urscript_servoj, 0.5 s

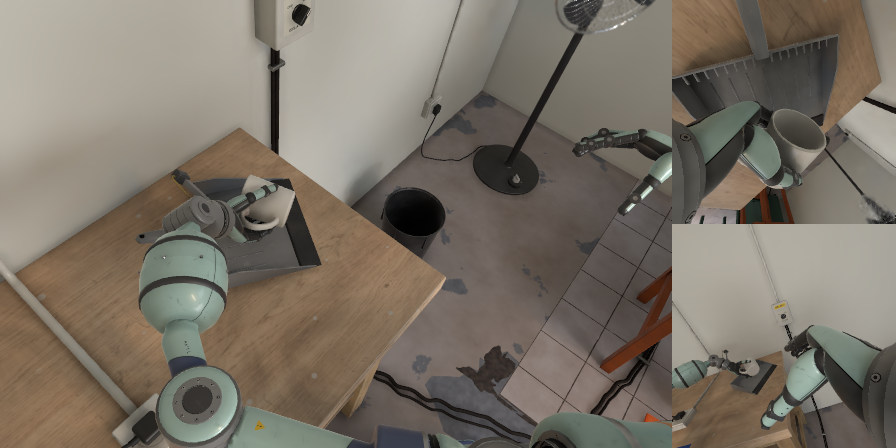R joints 61 32 -22 119 -98 75 -117, 475 -41 337, -19 82 -54, 93 34 18, 96, tips 15 -12 123, 21 106 124, 4 106 125, -13 107 122. L joints 80 76 -85 73 129 -58 108, 612 480 101, 61 -78 -13, -2 -18 98, 69, tips 16 -7 125, 21 -91 125, 4 -91 125, -12 -89 122. Torso joints 366. Camera -12 474 889, 58 -13 -80, -8 -99 10
servoj([1.0694, 0.5519, -0.3791, 2.0699, -1.7025, 1.3057, -2.0381]) # right
rq_move(0) # right
set_thumb([0.015, -0.012, 0.123]) # right
set_index([0.021, 0.106, 0.124]) # right
set_middle([0.004, 0.106, 0.125]) # right
set_ring([-0.013, 0.107, 0.122]) # right
servoj([1.4022, 1.3289, -1.4775, 1.2757, 2.2503, -1.0060, 1.8771]) # left
rq_move(71) # left
set_thumb([0.016, -0.007, 0.125]) # left
set_index([0.021, -0.091, 0.125]) # left
set_middle([0.004, -0.091, 0.125]) # left
set_ring([-0.012, -0.089, 0.122]) # left
set_torso([0.366])

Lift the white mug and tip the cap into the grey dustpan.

servoj([1.0687, 0.5526, -0.3782, 2.0705, -1.7017, 1.3056, -2.0383]) # right
servoj([1.3608, 1.2751, -1.4753, 1.1607, 2.3648, -1.1087, 1.9778]) # left
rq_move(110) # left
set_thumb([0.016, -0.045, 0.118]) # left
set_index([0.020, -0.067, 0.124]) # left
set_middle([0.004, -0.077, 0.124]) # left
set_ring([-0.011, -0.083, 0.122]) # left
